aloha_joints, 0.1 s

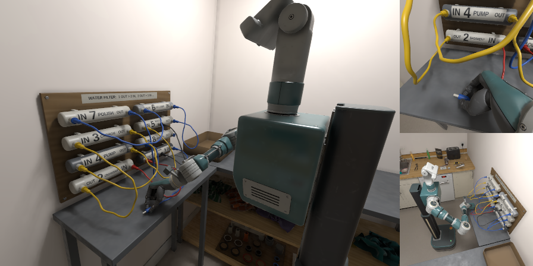R joints 65 32 -100 117 14 -57 118, 458 101 21, 1 54 -84, 100 1 1, 3, tips 16 33 124, 16 56 126, 7 45 63, -10 43 56, -22 42 51. Torso joints 692. Base. Camera -58 472 505, 58 -77 -27, -79 -62 5
[1.131, 0.560, -1.741, 2.039, 0.241, -0.988, 2.059, 0.03, 0.016, 0.033, 0.124, 0.016, 0.056, 0.126, 0.007, 0.045, 0.063, -0.010, 0.043, 0.056, -0.022, 0.042, 0.051, 0.692, 0.000, 0.000, 0.000]

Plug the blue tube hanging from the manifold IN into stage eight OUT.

[1.129, 0.580, -1.734, 2.088, 0.238, -1.024, 2.066, 0.01, 0.017, 0.045, 0.121, 0.018, 0.045, 0.122, 0.007, 0.045, 0.063, -0.010, 0.043, 0.056, -0.022, 0.042, 0.051, 0.692, 0.000, 0.000, 0.000]
